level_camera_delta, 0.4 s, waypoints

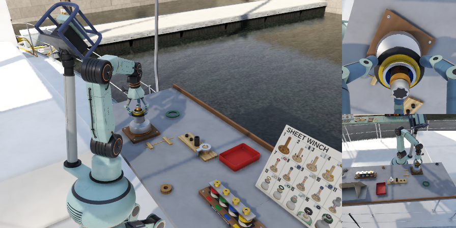R -224 793 1482, 1 100 1, 87 -2 49, 78, tips 0 -47 147, 41 23 147, -41 23 146. Base. Camera 941, -2 49 87, 100 5 0

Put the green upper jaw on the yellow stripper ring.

R508479529498503507526t500487500i511507500m489507500 B500500500
